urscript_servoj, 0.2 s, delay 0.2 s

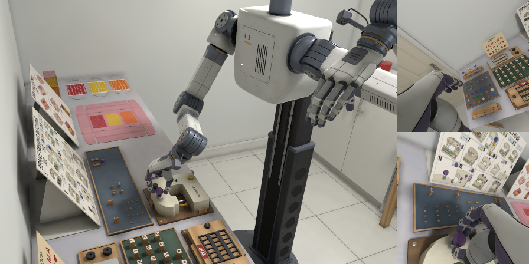R joints 32 0 -63 84 -8 -108 102, 491 8 84, 1 1 -100, 68 -73 0, 26, tips 15 25 125, 24 66 125, 6 66 125, -10 43 56, -22 41 51. L joints -49 74 100 122 96 -102 17, 320 473 535, 0 0 -100, -100 0 0, 96, tips 15 12 123, 21 -106 124, 4 -106 125, -13 -107 122, -28 -104 102. Torso joints 836. Base. Camera 939 921 859, -48 -74 -48, -85 53 4
servoj([0.5539, 0.0070, -1.1013, 1.4657, -0.1386, -1.8879, 1.7856]) # right
rq_move(185) # right
set_thumb([0.015, 0.025, 0.125]) # right
set_index([0.024, 0.066, 0.125]) # right
set_middle([0.006, 0.066, 0.125]) # right
set_ring([-0.010, 0.043, 0.056]) # right
set_little([-0.022, 0.041, 0.051]) # right
servoj([-0.8604, 1.2984, 1.7434, 2.1225, 1.6795, -1.7792, 0.2898]) # left
rq_move(0) # left
set_thumb([0.015, 0.012, 0.123]) # left
set_index([0.021, -0.106, 0.124]) # left
set_middle([0.004, -0.106, 0.125]) # left
set_ring([-0.013, -0.107, 0.122]) # left
set_little([-0.028, -0.104, 0.102]) # left
set_torso([0.836])
set_base([0.000, 0.000, 0.0000])

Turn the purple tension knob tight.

servoj([0.6239, 0.2951, -1.2536, 1.7170, 0.0611, -1.4248, 1.2770]) # right
rq_move(174) # right
set_thumb([0.015, 0.024, 0.125]) # right
set_index([0.023, 0.069, 0.125]) # right
set_middle([0.006, 0.070, 0.125]) # right
set_ring([-0.010, 0.040, 0.062]) # right
set_little([-0.022, 0.039, 0.056]) # right
servoj([-0.8606, 1.2991, 1.7438, 2.1211, 1.6795, -1.7799, 0.2893]) # left
set_base([0.000, 0.000, -0.0002])
